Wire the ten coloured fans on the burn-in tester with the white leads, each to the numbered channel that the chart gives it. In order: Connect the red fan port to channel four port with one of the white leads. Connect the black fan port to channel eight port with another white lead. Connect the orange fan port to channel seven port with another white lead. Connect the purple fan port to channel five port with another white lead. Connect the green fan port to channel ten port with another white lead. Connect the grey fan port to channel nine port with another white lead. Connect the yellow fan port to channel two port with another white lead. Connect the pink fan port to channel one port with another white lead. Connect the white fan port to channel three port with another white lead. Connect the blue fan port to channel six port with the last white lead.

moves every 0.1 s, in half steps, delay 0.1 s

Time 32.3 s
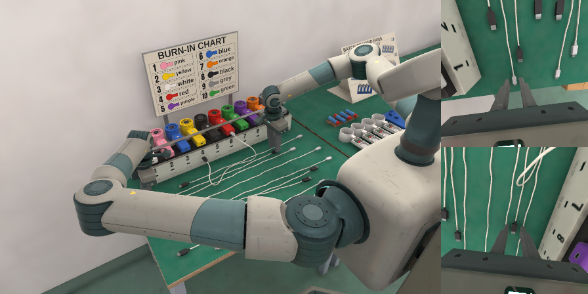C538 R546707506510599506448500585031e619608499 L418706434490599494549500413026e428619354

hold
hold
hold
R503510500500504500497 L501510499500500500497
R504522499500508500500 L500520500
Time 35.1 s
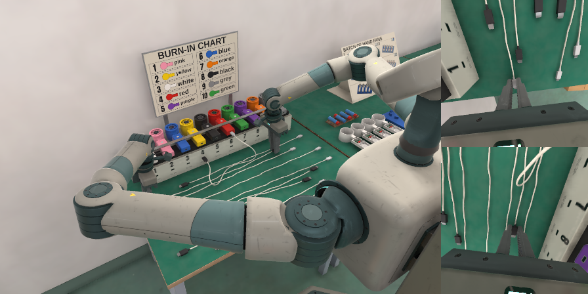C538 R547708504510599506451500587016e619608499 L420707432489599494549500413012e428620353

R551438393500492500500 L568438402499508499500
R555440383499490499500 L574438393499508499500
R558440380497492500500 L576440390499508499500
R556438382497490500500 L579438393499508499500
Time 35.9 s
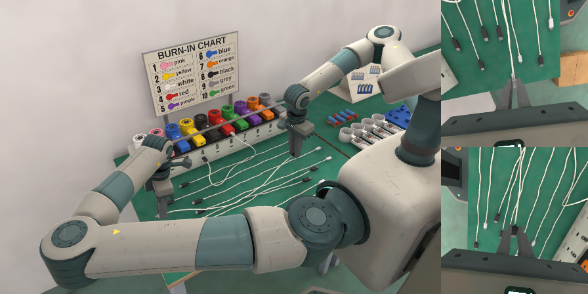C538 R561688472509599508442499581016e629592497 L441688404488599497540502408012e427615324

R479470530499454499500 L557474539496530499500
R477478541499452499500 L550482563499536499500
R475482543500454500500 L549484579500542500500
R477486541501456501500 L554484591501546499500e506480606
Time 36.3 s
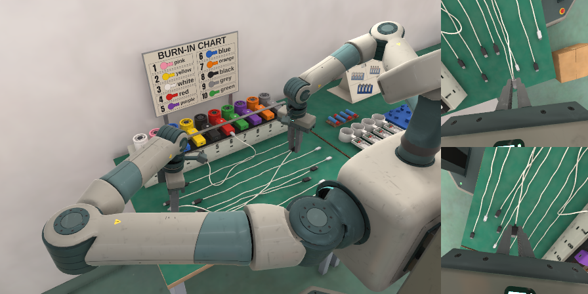C538 R559683474508599509425500567016e630590497 L451684408488599497525500403012e427612332

R478488540501456501500 L556484600503550500500e510476610
R479490541501458501500 L558484604503552500500
R479488541500458500500 L558484604501552501500
R478488540500458500500e499504501 L558484604500552500500
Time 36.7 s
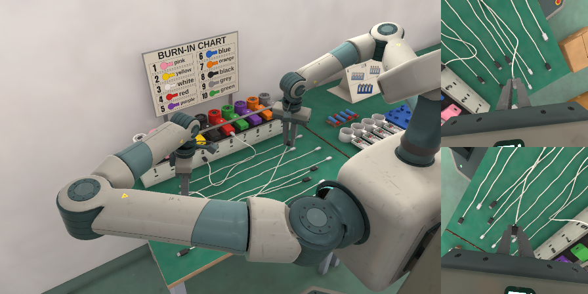C538 R554681482505599510410500544016e630591497 L460681425488599501496500400012e428608352

R477488541501458501500e499504501 L557484605500552500500
R478488540501456501500e494504500 L557484605501552499500
R477488541501456501500 L557486605501552499500
R478488540501456501500 L558486604503552500500
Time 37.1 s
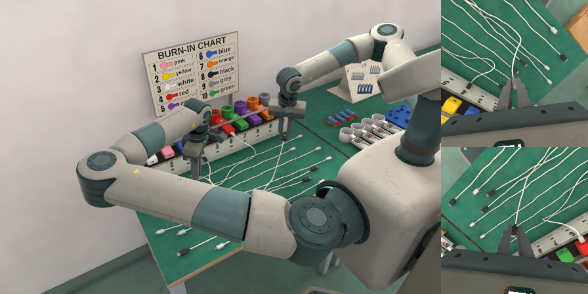C538 R551679488503599511403500525016e630591497 L467679440489599503471500404012e431606365

R478488540501458501500 L557484605501554501500
R479488541501458501500 L557484605501554501500
R478488540500458500500 L557484605501552501500
R477488541500458500500 L557484602503552500500e551494591
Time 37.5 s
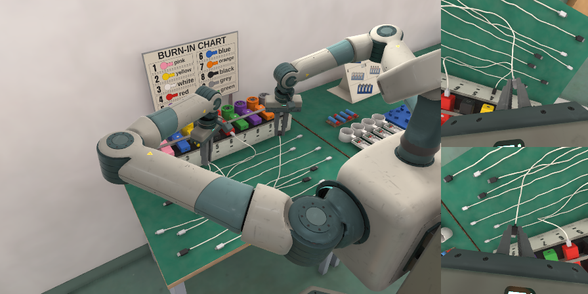C538 R547677495499599512400499499016e630593497 L477677458490599506442499418012e439605384

R477488541500458500500 L555484601503552500500
R475490543503456500500 L551486594501548499500
R475490543503454500500 L546488584500542500500
R474498544503450500500 L538494570500536500500
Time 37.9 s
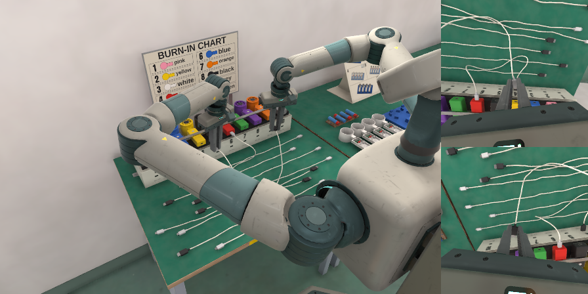C538 R543676501497599511402500479016e629594498 L484675473493599508424500435012e445604394

R472510546500452500500 L531502560501530501500
R474544544500464500500 L522514552503520500500
R477580541e472558509 L515524545
R482610533501490501500e469566509 L507522530
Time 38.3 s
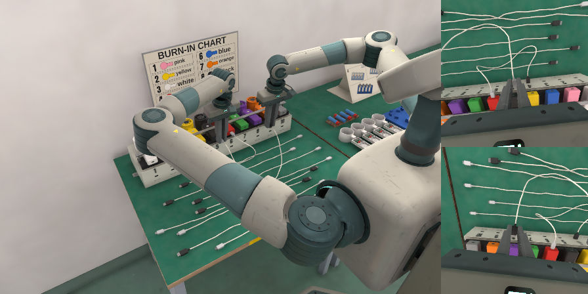C538 R539678508495599510411500455016e627598498 L489675483494599509414500449012e451605403

R488620524 L503518517
R489608517 L497524514
R490586516 L492534517
R489554520 L486532523
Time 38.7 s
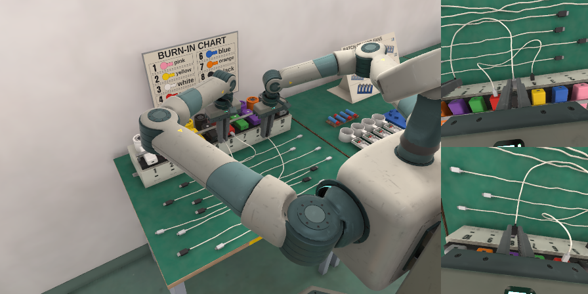C538 R536695513494599510413500451016e623608500 L490679488494599510413500451012e453607406

R489530523 L485520524
R490510519 L489506520
R492500511 L494500511
L497498506
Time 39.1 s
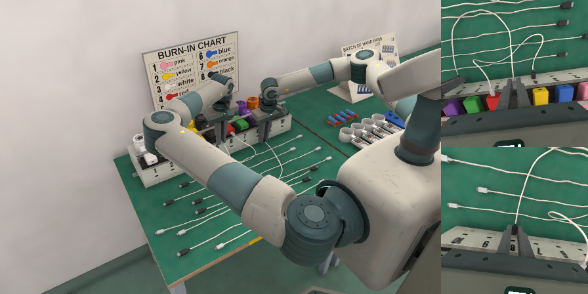C538 R534703516494599510413500451016e620613500 L488683492495599510413500451012e455610408

R499498501
R500498500
hold
hold
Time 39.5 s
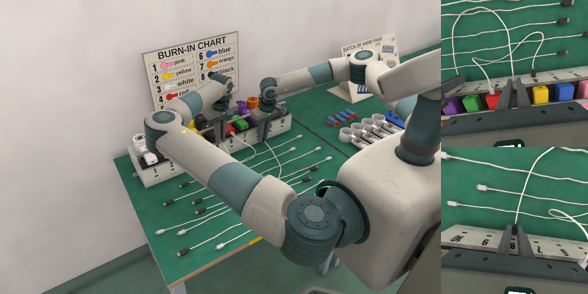C538 R533703517494599510413500451016e620613500 L487683493494599510413500451012e455611408

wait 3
R500496497 L500496497
hold
hold
R497498500 L497498500
R496498504 L496498504
R496498507 L494498506
R494498511 L494498509
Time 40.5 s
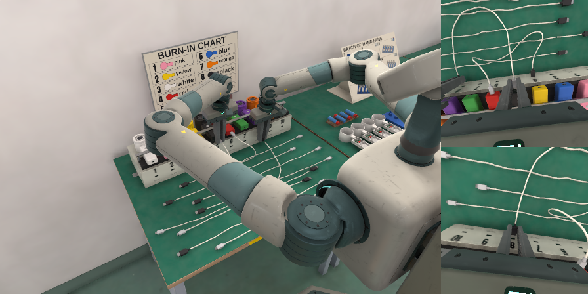C538 R533702517494599510413500451016e619613500 L487683493494599510413500451012e455611408

R493498513 L493498510
R490498516 L493498513
R490498519 L490496516
R488498521 L490496519
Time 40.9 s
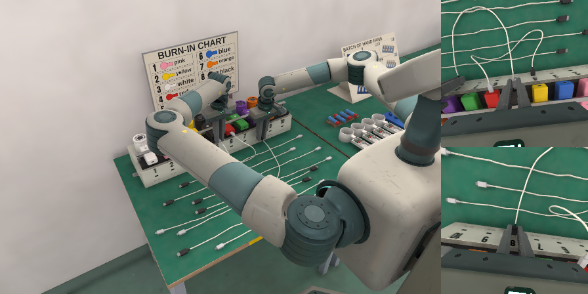C538 R532702519494599510413500451016e618614499 L486683494495599509413500451012e456611409

L490496519
R489498517
hold
hold
